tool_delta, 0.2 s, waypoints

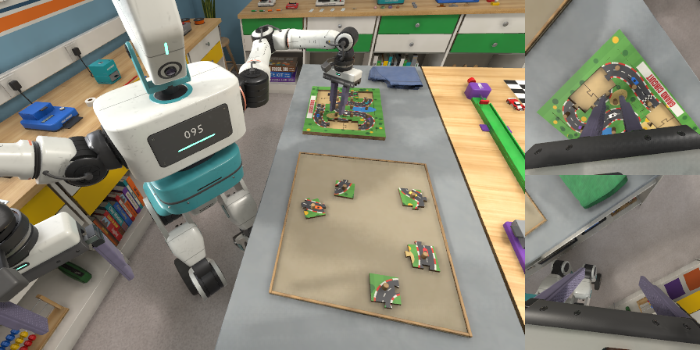R -334 433 162, 0 100 0, -80 0 -60, 128. L 248 576 906, 0 100 0, -68 0 74, 32. Base. Camera 628, -6 71 70, 100 8 0

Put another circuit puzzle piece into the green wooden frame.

R500500500 L527476491500500499500
